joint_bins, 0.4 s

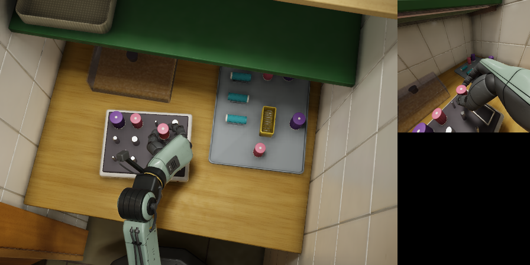R joints -41 -9 133 -25 -74 84, 490 263 1007, 38 59 -71, 85 -53 1, 12, tips 20 35 148, 21 77 150, 8 54 76, -13 52 68. Torso joints 692. Base. Camera 261 -8 2273, 21 15 -97, 57 -82 0

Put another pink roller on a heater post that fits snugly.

95 128 126 139 135 119 0 128 128 128 128 128 128 128 128 128 128 128 128 128 128 128 128
